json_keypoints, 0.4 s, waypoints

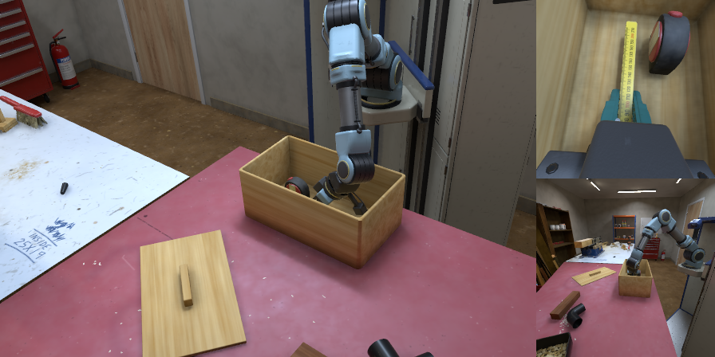R 554 -423 29, -41 -42 -81, -71 71 0, 16. Camera 1619 -560 896, -82 3 -57, 9 99 -8
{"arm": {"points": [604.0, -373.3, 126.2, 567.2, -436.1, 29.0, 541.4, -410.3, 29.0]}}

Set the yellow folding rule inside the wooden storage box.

{"arm": {"points": [603.6, -372.8, 123.0, 580.4, -450.2, 26.5, 526.3, -396.2, 26.4]}}
